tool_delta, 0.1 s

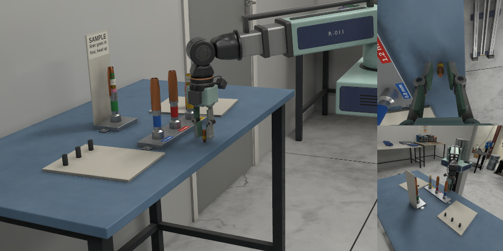R 18 518 1618, 0 100 0, 82 0 -58, 26. Camera 1388, -1 29 96, 100 5 0

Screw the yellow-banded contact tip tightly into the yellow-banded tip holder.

R500500503
